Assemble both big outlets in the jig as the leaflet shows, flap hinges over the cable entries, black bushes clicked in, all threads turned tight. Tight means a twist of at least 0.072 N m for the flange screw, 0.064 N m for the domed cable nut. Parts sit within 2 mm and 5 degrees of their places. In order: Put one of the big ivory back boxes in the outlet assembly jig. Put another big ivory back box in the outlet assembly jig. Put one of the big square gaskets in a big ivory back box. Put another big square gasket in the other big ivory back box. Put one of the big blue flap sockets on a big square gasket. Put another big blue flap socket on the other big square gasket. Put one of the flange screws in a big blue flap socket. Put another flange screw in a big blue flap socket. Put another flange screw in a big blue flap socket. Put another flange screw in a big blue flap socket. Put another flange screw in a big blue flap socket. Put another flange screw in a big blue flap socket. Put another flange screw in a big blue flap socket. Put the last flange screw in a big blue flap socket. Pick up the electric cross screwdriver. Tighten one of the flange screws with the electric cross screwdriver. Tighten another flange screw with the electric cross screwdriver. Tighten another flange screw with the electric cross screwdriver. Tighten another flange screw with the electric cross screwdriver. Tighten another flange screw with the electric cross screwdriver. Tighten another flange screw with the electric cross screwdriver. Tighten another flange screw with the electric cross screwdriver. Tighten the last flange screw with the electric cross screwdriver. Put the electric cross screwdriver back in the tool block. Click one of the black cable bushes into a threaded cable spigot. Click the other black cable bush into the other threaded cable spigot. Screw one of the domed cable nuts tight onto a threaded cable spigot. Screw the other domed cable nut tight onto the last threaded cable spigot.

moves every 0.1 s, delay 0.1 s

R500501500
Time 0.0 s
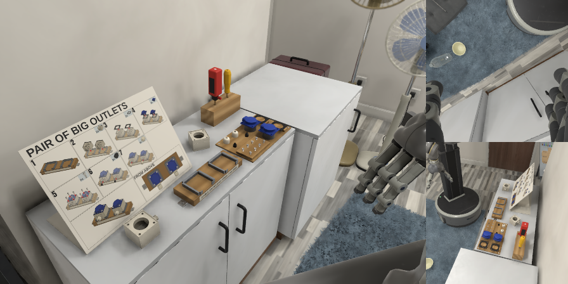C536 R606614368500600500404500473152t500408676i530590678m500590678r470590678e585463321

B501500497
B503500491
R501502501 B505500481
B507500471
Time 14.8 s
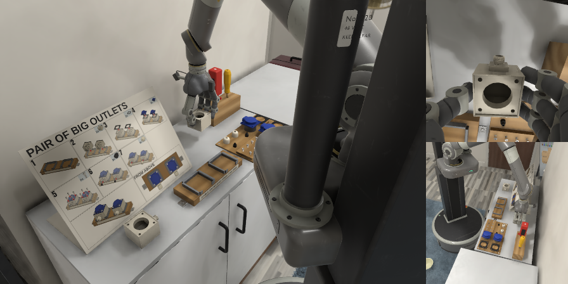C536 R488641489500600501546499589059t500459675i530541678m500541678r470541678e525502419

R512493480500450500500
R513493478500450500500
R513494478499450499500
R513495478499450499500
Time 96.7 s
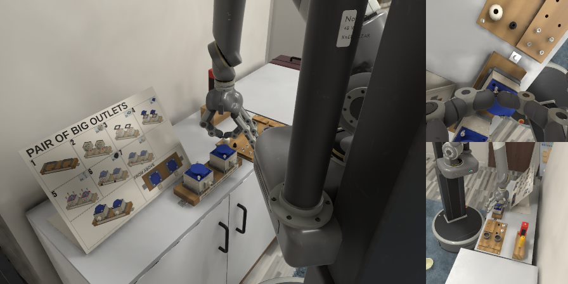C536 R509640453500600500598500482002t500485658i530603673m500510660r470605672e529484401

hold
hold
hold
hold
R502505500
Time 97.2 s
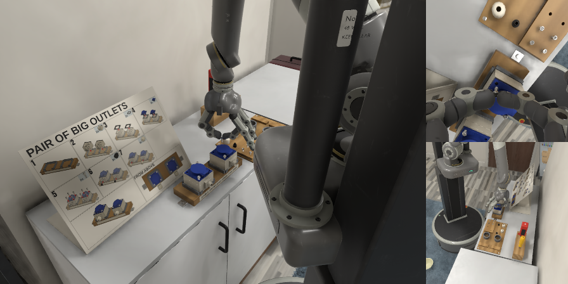C536 R509640453500600500598500482002t500485658i530602673m500510660r470604672e528484401

R502509500
R502509500
R501507500
R501505499
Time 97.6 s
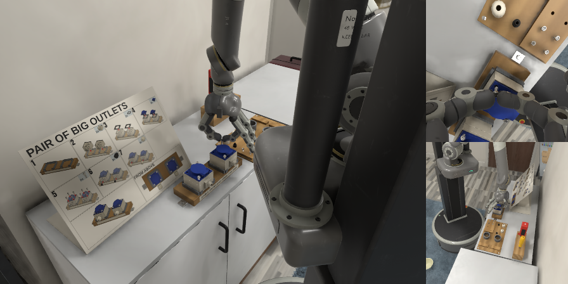C536 R509643453500600499598500482002t500485658i530602673m500510660r470604672e528486403

R502505499
R502504499
hold
hold
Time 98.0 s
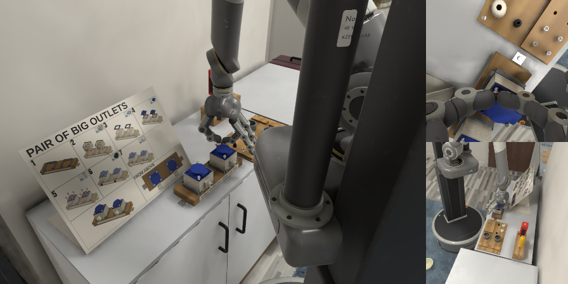C536 R509644453500600500598500482002t500485658i530602673m500510660r470604672e527487404

R502503499
R502505499t500502499i500499500m500497499
R502504499t500501500m500499500
R502502499t500499500i500501500m500501500
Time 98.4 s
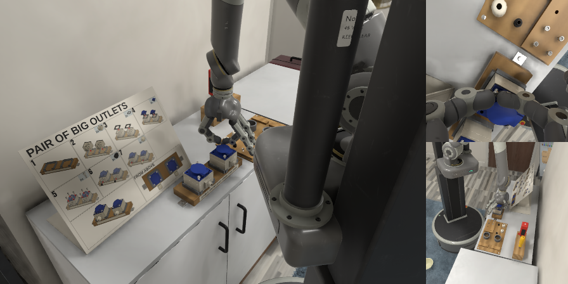C536 R509645453500600500598500482002t500485658i530601674m500510660r470604672e527488405

Rt500498500i500501500m500502500
Rt500496500m500504500
Rt500495500m500505500
Rt500497500
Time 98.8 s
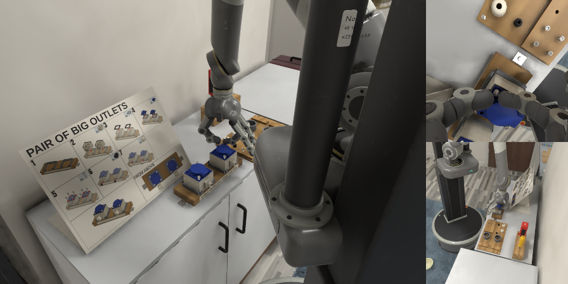C536 R509646453500600500598500482007t500483658i530602673m500513660r470604672e527488405

Ri500511493m500504500r500510493
Ri500515490r500513491
Ri500515490r500513490
R503500500i500513490r500511491
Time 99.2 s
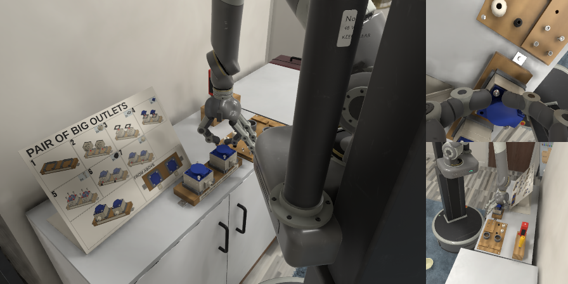C536 R509646453500600500598500482013t500481658i530613666m500517660r470614666e527488405

R505495501i500509493r500508493
R509490502500503500500r500506495
R519493506500512500500i500503497
R530500512500522501500e492513510
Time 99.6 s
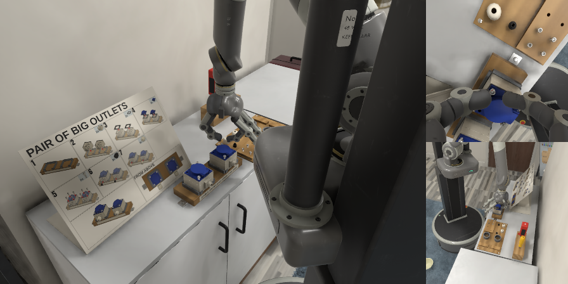C536 R511642454500600500597500477014t500480658i530624658m500517660r470624658e528486404

R539508517500533501500e492519517
R545514519500540500500
R544521518500542500500
R539527516500540500500
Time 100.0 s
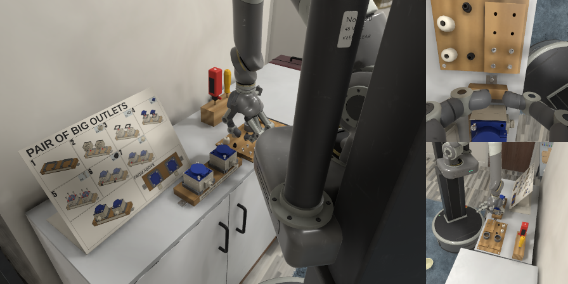C536 R528646462500600500572500431014t500480658i530624657m500517660r470624657e532488410

R529530512500529500500
R518530506500517500500
R509524502500508501500
R504517499
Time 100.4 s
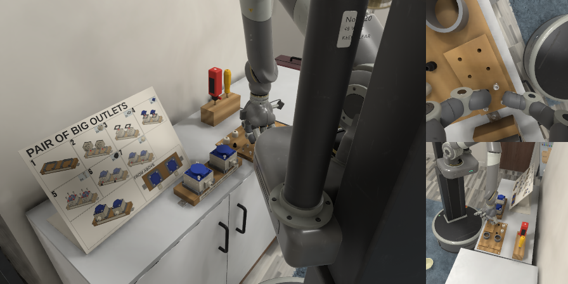C536 R539659466500600499540499409014t500480658i530624657m500517660r470624657e533499421

R503509498501500500500
R501504498
hold
hold
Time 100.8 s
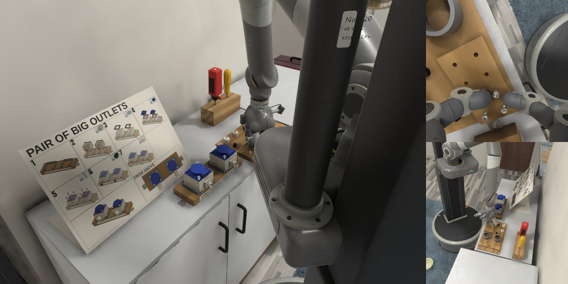C536 R539662467500600500540500408014t500480658i530624657m500517660r470624657e533502424

hold
Rt500504500m500496500
R501501499t500505500m500495500
hold
Rt500504500m500495500
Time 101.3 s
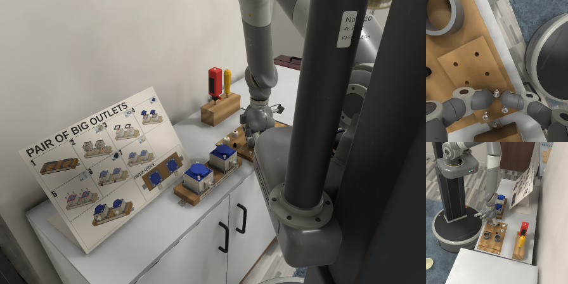C536 R538661467500600500540500408007t500484658i530624657m500514660r470624657e533502424

Rt500504500m500495500
Rt500504500m500495500
R502500498t500500499m500499499
R502490497t500501498i500496504m500496497r500496504
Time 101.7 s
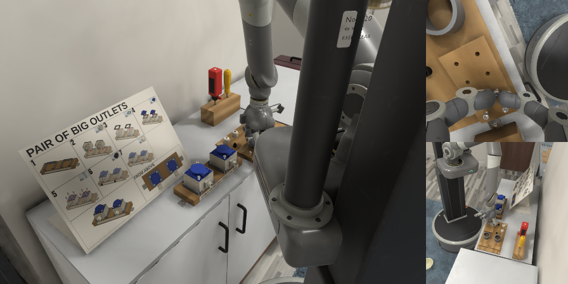C536 R538661467500600500540500408002t500486659i530624657m500511661r470624657e533501424

R500478495i500493506m500496497r500493506
R490465485t500503498i500493506m500495498r500493506
R479459473i500492506r500492506
R469463461i500492506r500492506
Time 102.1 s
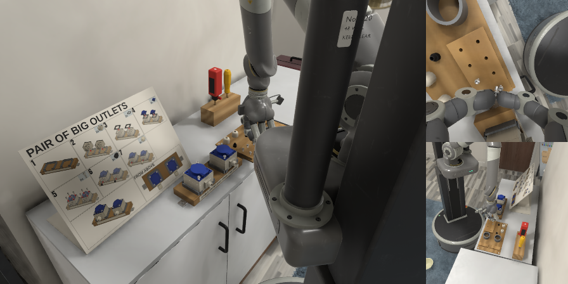C536 R535649463500600500540500408001t500485658i530618663m500510660r470618663e531494416

R462471454i500492506r500492506
R459480450i500492505r500492505
R457487448i500494504r500494504
R456494447i500495503r500495503
